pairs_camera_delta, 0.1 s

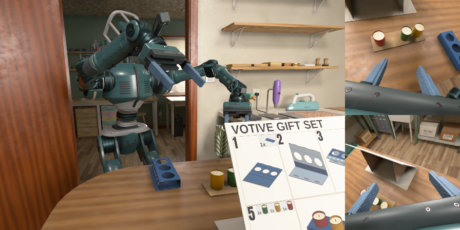R 31 -77 490, 58 71 -39, -67 15 -73, 110. L 255 58 829, -18 85 -50, -95 -3 30, 64. Base. Camera 362, -1 -98 -18

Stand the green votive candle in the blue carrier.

R: position x=+1 y=+3 z=-2 rotation rx=+0.1 ry=+0.0 rz=+0.0 | L: position x=+0 y=+2 z=-2 rotation rx=+0.2 ry=+0.0 rz=+0.1 | base forward=+28 left=+6 turn_left=-4.3
